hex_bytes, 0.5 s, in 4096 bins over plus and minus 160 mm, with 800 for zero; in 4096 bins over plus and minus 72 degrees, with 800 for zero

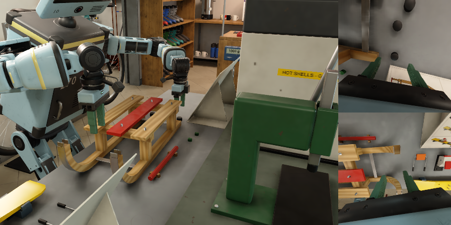R -211 382 835, 1 100 1, -19 1 -98, 46. L 55 541 1415, 0 100 0, 37 1 93, 72. Base. Camera 1436, 0 38 93, 100 -1 0

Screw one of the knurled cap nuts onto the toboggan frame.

8008008008008008009618007F89507F47FD80687D800800800
